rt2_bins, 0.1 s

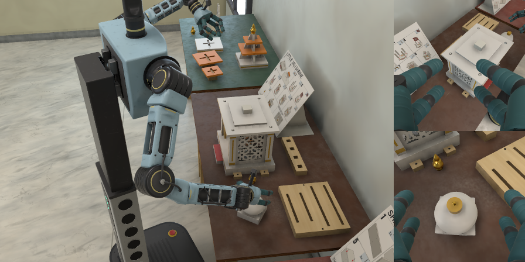R 329 -324 121, 59 47 -66, 62 -78 -1, 103, tips 19 -60 131, 19 59 131, -19 59 131, -19 -59 131. L 502 310 468, 28 -77 -58, -94 -34 0, 37, tips 19 27 131, 19 -27 131, -19 -27 131, -19 27 131. Base. Camera -261 -1148 1198, 32 72 -62, 90 -43 -3

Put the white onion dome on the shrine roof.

0 125 128 122 126 128 126 20 128 128 128 128 128 128 128 128 128 128 128 128 128 128 128 128 128 128 169 128 128 128 128 128 128 128 128 128 128 128 128 128 128 128
